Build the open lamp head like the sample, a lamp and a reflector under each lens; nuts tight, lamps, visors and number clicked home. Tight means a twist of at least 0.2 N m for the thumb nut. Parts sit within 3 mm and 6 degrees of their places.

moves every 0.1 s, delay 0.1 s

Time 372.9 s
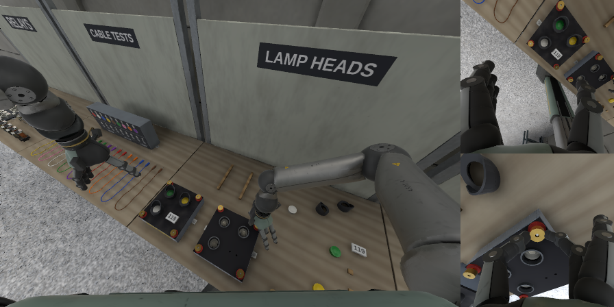C547 R531685310500600500545500411020t500481645i523590639m500518646r477588640e597580309 L405608321500600500598500519126t500576645i523426647m500426647r477426647e367524259

R502499499500553500500r500493504
R502499498500553499500i500497501r500494503
R502499498500554499500i500496502e501507497
R501499498500553500500i500495502
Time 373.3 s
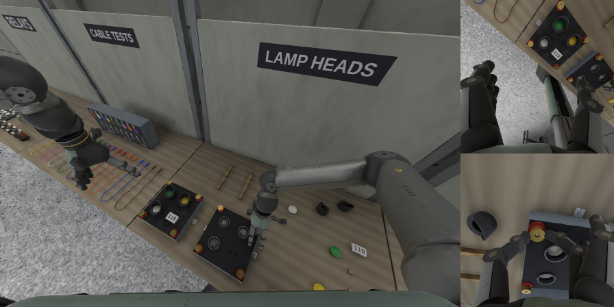C547 R531685310500600500467500405020t500481645i523585642m500518646r477580644e599584307 L405608321500600500598500519126t500576645i523426647m500426647r477426647e367524259

R501499497500552500500i500495502e501502499
R501499497500553500500e499497502
R501499497500553500500
R501499497499553500500e500500500
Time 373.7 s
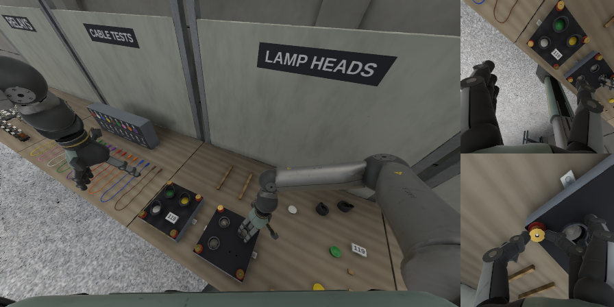C547 R531685310500600501409500458020t500481645i523579644m500518646r477578645e599585306 L405608321500600500598500519126t500576645i523426647m500426647r477426647e367524259

R500499496499553500500e497496503
R500499496500554500500e499499501
R499499497500554500500e498500501
R499499497500553500500e499500501
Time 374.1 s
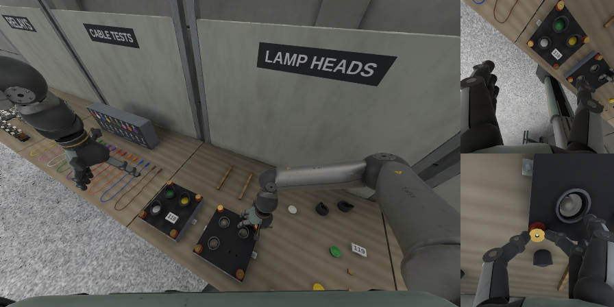C547 R532685310500600501411500545020t500481645i523579644m500518646r477578645e599585306 L405608321500600500598500519126t500576645i523426647m500426647r477426647e367524259

R499498497500554501500
R498498497500554501500e502506497
R499499498500550500500
R500499499500531500500
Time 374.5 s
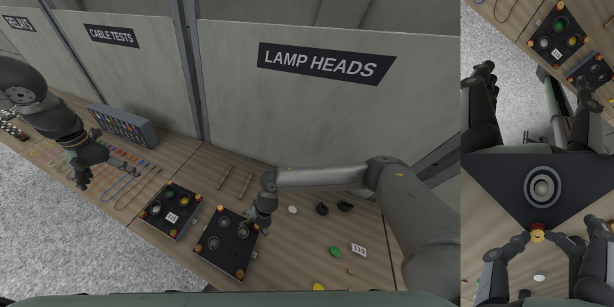C547 R531685310500600500470499595020t500481645i523579644m500518646r477578645e600587305 L405607321500600500598500519126t500576645i523426647m500426647r477426647e367524259

R500499499
R500499499500502500500
hold
Rt500510496m500486495
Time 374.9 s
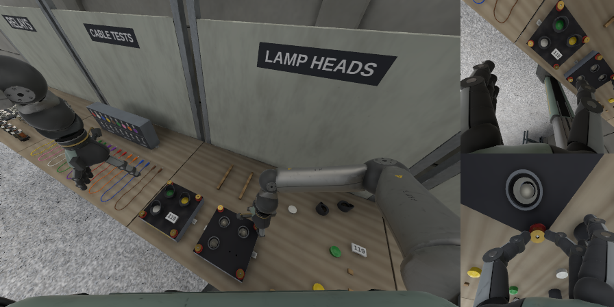C547 R531685310500600500487500599020t500481645i523579644m500518646r477578645e600588305 L405607321500600500598500519126t500576645i523426647m500426647r477426647e367524259

R500499499500499500500t500503499m500495499
R500499499500497500500t500499500m500501500
R501499499500492500500
R501500499500485500500t500499500
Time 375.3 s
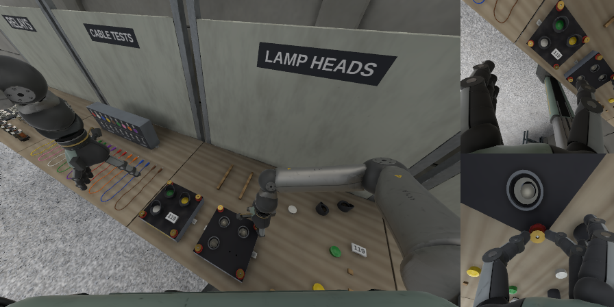C547 R531685310500600500484500599023t500479645i523579644m500520647r477578645e599588305 L405607321500600500598500519126t500576645i523426647m500426647r477426647e367524259

R501500499500473501500m500501500
R501499499500463501500t500497500m500503500e498491504
R502499499500459500500t500496500
R501499499500457500500
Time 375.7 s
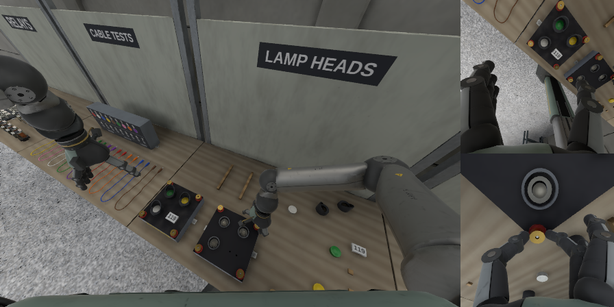C547 R531685310499600500443500582027t500477645i523579644m500522646r477578645e599585307 L405607321500600500598500519126t500576645i523426647m500426647r477426647e367524259

R501500499500458500500i500504498r500505498
R501500499500458500500i500514492m500501500r500514492
R501499499500458500500i500517490r500516491e497490505
R501499499500461501500i500516490r500513491
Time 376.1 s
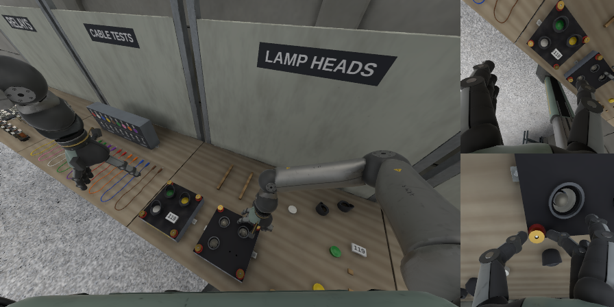C547 R531685310500600500408500539031t500475645i523583642m500523646r477583643e598583307 L405607321500600500598500519126t500576645i523426647m500426647r477426647e367524259

R501500499500476500500i500512492r500512491
R501500499501491500500i500507494r500509493
Ri500504496
Rr500503497
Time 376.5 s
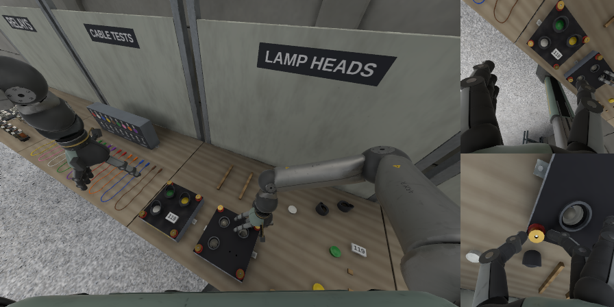C547 R531685310500600500400500502031t500475645i523600632m500524646r477599632e597581309 L405608321500600500598500519126t500576645i523426647m500426647r477426647e367524259

Rt500502500i500502498m500499500r500501499
R501499499t500505500m500495500
R501499499500501500500
Rt500505500m500495500
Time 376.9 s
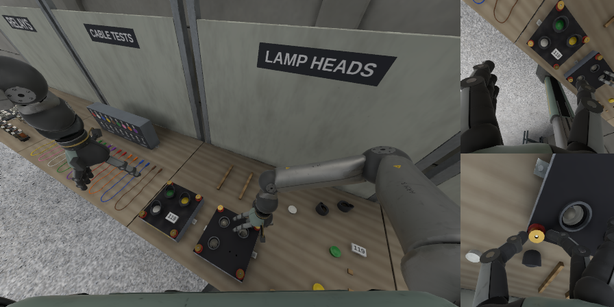C547 R531685310500600500400500502027t500477645i523602629m500521647r477602629e597581309 L405608321500600500598500519126t500576645i523426647m500426647r477426647e367524259

R501499499500501500500t500501500m500495500
R501499499500502500500t500508497i500500501m500489496r500499501
R501500499500503500500t500523490i500498502m500468483r500495504
R501500499500508500500t500534481i500494505m500454467r500494505
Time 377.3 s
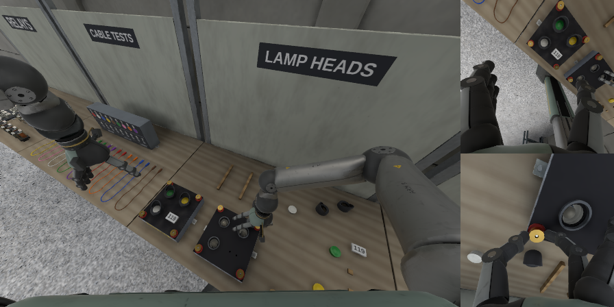C547 R531685310500600500400500505021t500479645i523603629m500518646r477602630e598581308 L405608321500600500598500519126t500576645i523426647m500426647r477426647e367524259

R501499499500514500500t500533481i500494505r500494505
R501499499500517500500t500533482i500494505m500455469r500494505
R500498499500518500500t500533482i500494505m500454468r500494505
R500498499500519500500t500533481i500493505m500453467r500493505
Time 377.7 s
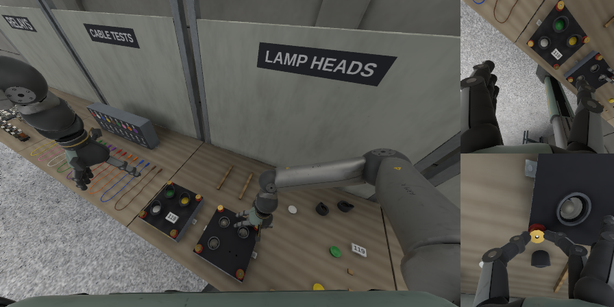C547 R531685310500600500404500528018t500481644i523595635m500517645r477594636e598583308 L405608321500600500598500519126t500576645i523426647m500426647r477426647e367524259

R500499499500519500500i500493504r500494504e500500500
R500498499500518500500i500493504
R500498499500518500500i500493504r500496502
R500498499500519500500i500493504r500496502
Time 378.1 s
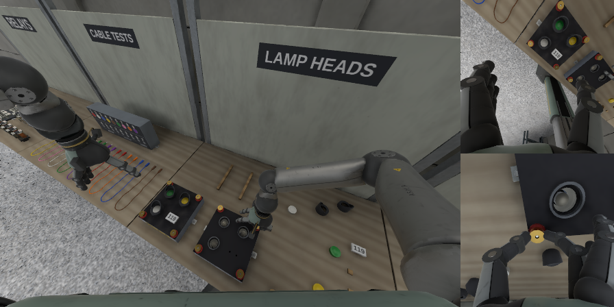C547 R531686309500600500415500553018t500481644i523587640m500517645r477588641e598584307 L405608321500600500598500519126t500576645i523426647m500426647r477426647e367524259

R500498499500517500500i500493504r500496502
R500499499501511500500i500493503r500495502
hold
R500498499500502500500r500495502
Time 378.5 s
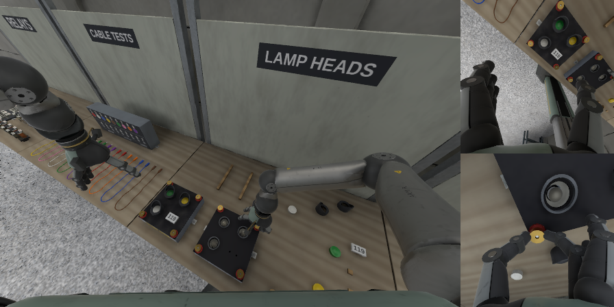C547 R531686310500600500424499565018t500481644i523579644m500517645r477582643e599585307 L405608321500600500598500519126t500576645i523426647m500426647r477426647e367524259

hold
hold
R500499499500509500500
R500499499500515500500
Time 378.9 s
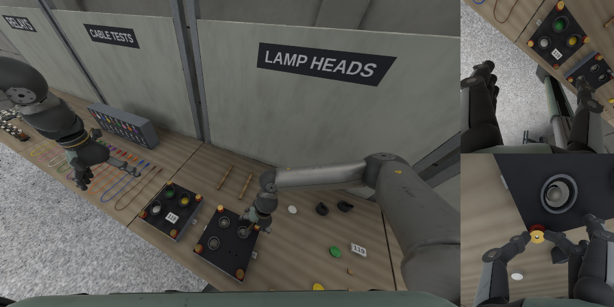C547 R531686309500600500425500566018t500481644i523578645m500517645r477579644e599585306 L405608321500600500598500519126t500576645i523426647m500426647r477426647e367524259

R500498499500512500500
hold
hold
R501499500500509500500
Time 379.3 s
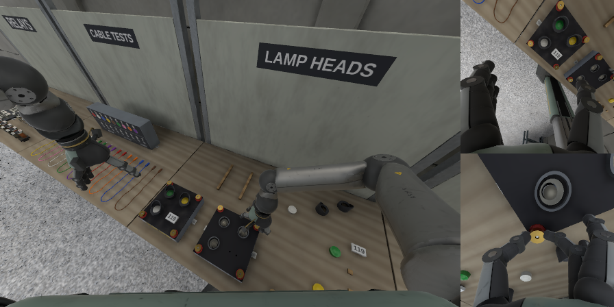C547 R531686309499600500434500575018t500481644i523578645m500517645r477579644e599586306 L405608321500600500598500519126t500576645i523426647m500426647r477426647e367524259

R501499500500515500500
R503499501501512499500
Rt500532482m500455468r500499501
hold
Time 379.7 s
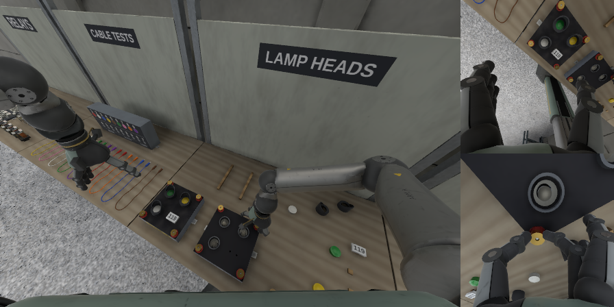C547 R531686309499600500446499584016t500482644i523578645m500516645r477579644e600587306 L405608321500600500598500519126t500576645i523426647m500426647r477426647e367524260

Rt500531483m500456469
Rt500524488m500464479
R504498501t500509497m500486495
Rt500499500m500499500r500501500
R504498501m500500499
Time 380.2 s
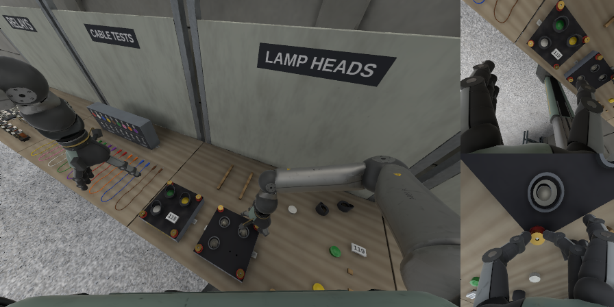C547 R531685309499600500446499584018t500481644i523578645m500517646r477578645e600587306 L405608321500600500598500519126t500576645i523426647m500426647r477426647e367524260

Rm500500499
Rt500500499m500500499
Rt500498500i500502499m500502500r500501499
Rt500494500i500509495m500507500r500508495
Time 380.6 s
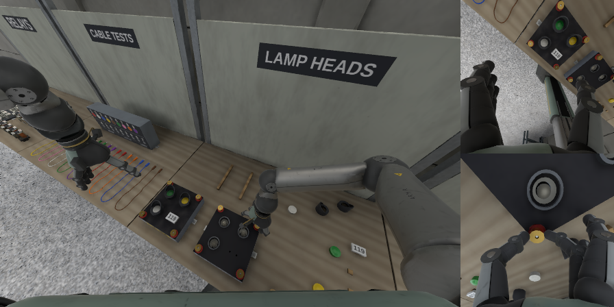C547 R531685310499600500446499584023t500478644i523578645m500519646r477579645e599587306 L405608321500600500598500519126t500576645i523426647m500426647r477426647e367524260

R501499499t500492500i500513493m500508500r500515491e499496503
R501495499i500518490m500506501r500517489e498492504
R501490499t500498501i500513492r500513491e499488505
R501486499i500510493r500510492e499483506
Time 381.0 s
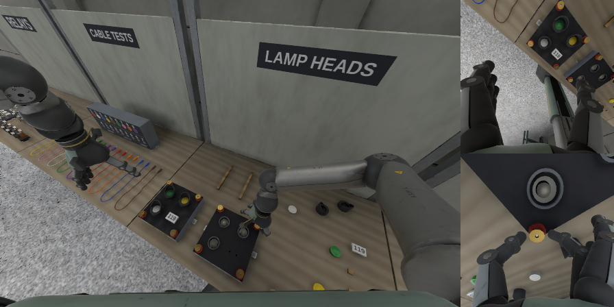C547 R531683310500600501446499584038t500471644i523594636m500526646r477594636e599583307 L405608321500600500598500519126t500576645i523426647m500426647r477426647e367524259

R501485498i500505495e499485505
R501489499i500504497
Ri500504496r500502498
R501499499
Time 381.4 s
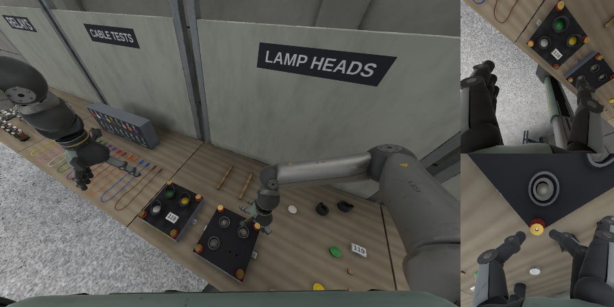C547 R531679310500600501446499584037t500472645i523598633m500527647r477601630e599579308 L405608321500600500598500519126t500576645i523426647m500426647r477426647e367524259

Ri500504497
Rt500499500
Rt500493502i500498502m500506502r500497503
Rt500477505i500488510m500521504r500488510
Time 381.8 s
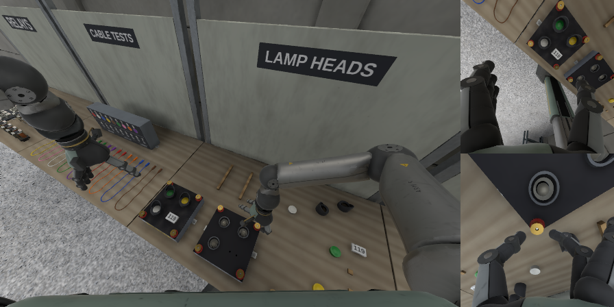C547 R531679310500600500446500584039t500471645i523602630m500528647r477602630e599579308 L405608321500600500598500519126t500576645i523426647m500426647r477426647e367524259

Rt500462502i500478514m500532502r500478514
Rt500463499i500477514m500540498r500475514
Rt500470495i500482509m500529496r500482509
hold
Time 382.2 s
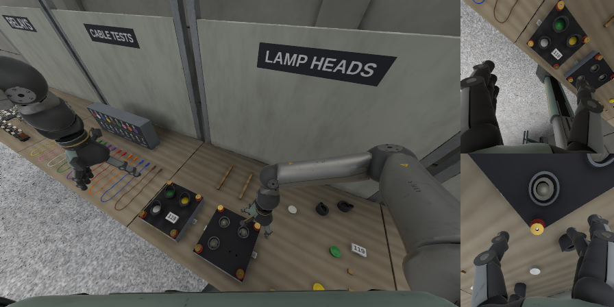C547 R531679310500600500446500584117t500434648i523579645m500568649r477578645e599579308 L405608321500600500598500519126t500576645i523426647m500426647r477426647e367524259

hold
hold
hold
R511493497500495500500t500501500i500497500m500499500r500498500
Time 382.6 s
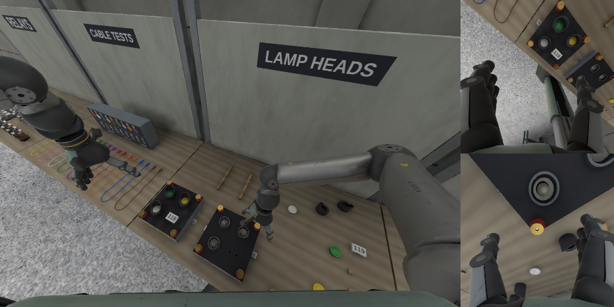C547 R531679310500600500446500584126t500426645i523575646m500573647r477574646e599579308 L405608321500600500598500519126t500576645i523426647m500426647r477426647e367524259

R523489495500488500500t500506500i500494500m500495500r500494500
R537495492500480500500t500509500i500491500m500492500r500491500
R549503489500474500500t500511500i500490500m500490500r500490500
R554507488500472501500t500510500i500490500m500490500r500490500
